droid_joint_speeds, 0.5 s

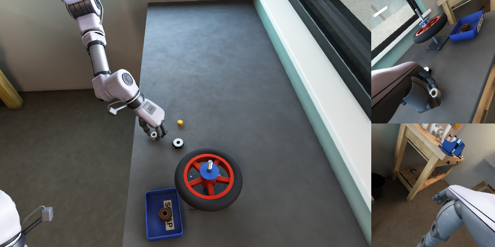R joints 52 -21 8 138 31 -137, 619 68 81, 0 0 -100, 100 0 0, 96, tips 15 -12 123, 26 105 124, 5 106 125, -16 106 122, -40 102 103. L joints -33 13 96 -28 -43 72, 245 409 21, 0 0 -100, -70 -71 0, 19, tips 15 -30 124, 22 -64 125, 5 -64 125, -11 -40 62, -27 -37 56. Torso joints 644. Base. Camera 789 349 735, -60 20 -77, 34 94 -1

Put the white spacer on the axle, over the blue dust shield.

[0.00, 0.00, 0.01, 0.01, 0.00, -0.01, 0.00, 0.000, 0.000, 0.000, 0.000, 0.000, 0.000, 0.000, 0.000, 0.000, 0.000, 0.000, 0.000, 0.000, 0.000, 0.000, 0.01, 0.23, 0.52, 0.35, -0.50, -0.20, 0.96, 0.000, 0.000, 0.000, 0.000, 0.000, 0.000, 0.000, 0.000, 0.000, 0.000, -0.002, -0.001, 0.000, -0.002, -0.002, 0.000, 0.000, 0.000, 0.000]
